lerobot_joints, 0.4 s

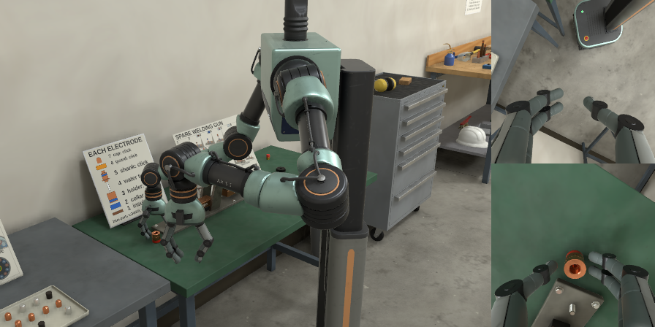R joints 18 3 57 3 -75 13, 496 -263 29, 0 0 -100, 97 -25 0, 46, tips 0 -32 145, 12 31 146, -12 31 146. L joints -12 65 129 64 -96 21, 344 364 314, -1 -2 -100, -97 25 1, 29, tips 0 24 145, 12 -22 146, -12 -22 146. Torso joints 881. Base. Camera 269 1406 940, -5 -93 -36, -100 6 -1
{"right_j1.pos": 18.2, "right_j2.pos": 2.8, "right_j3.pos": 56.6, "right_j4.pos": 2.5, "right_j5.pos": -74.8, "right_j6.pos": 13.0, "right_grip.pos": 36, "right_thumb_x.pos": 0.0, "right_thumb_y.pos": -32.0, "right_thumb_z.pos": 145.1, "right_index_x.pos": 11.5, "right_index_y.pos": 30.9, "right_index_z.pos": 146.4, "right_middle_x.pos": -11.5, "right_middle_y.pos": 30.8, "right_middle_z.pos": 146.5, "left_j1.pos": -11.8, "left_j2.pos": 64.7, "left_j3.pos": 129.3, "left_j4.pos": 64.1, "left_j5.pos": -96.0, "left_j6.pos": 20.7, "left_grip.pos": 23, "left_thumb_x.pos": 0.0, "left_thumb_y.pos": 23.9, "left_thumb_z.pos": 145.1, "left_index_x.pos": 11.5, "left_index_y.pos": -22.3, "left_index_z.pos": 146.5, "left_middle_x.pos": -11.5, "left_middle_y.pos": -22.3, "left_middle_z.pos": 146.3, "t1.pos": 880.6, "forward.pos": 0.0, "left.pos": 0.0, "turn_left.pos": 0.0}

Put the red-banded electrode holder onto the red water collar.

{"right_j1.pos": 18.2, "right_j2.pos": 2.8, "right_j3.pos": 56.7, "right_j4.pos": 2.5, "right_j5.pos": -74.9, "right_j6.pos": 13.0, "right_grip.pos": 28, "right_thumb_x.pos": 0.0, "right_thumb_y.pos": -26.9, "right_thumb_z.pos": 145.1, "right_index_x.pos": 11.5, "right_index_y.pos": 24.7, "right_index_z.pos": 146.4, "right_middle_x.pos": -11.5, "right_middle_y.pos": 24.6, "right_middle_z.pos": 146.4, "left_j1.pos": -11.8, "left_j2.pos": 64.6, "left_j3.pos": 129.3, "left_j4.pos": 64.1, "left_j5.pos": -96.0, "left_j6.pos": 20.7, "left_grip.pos": 23, "left_thumb_x.pos": 0.0, "left_thumb_y.pos": 24.2, "left_thumb_z.pos": 145.3, "left_index_x.pos": 11.5, "left_index_y.pos": -22.8, "left_index_z.pos": 146.3, "left_middle_x.pos": -11.5, "left_middle_y.pos": -22.4, "left_middle_z.pos": 146.2, "t1.pos": 880.6, "forward.pos": -0.1, "left.pos": -0.1, "turn_left.pos": 0.0}
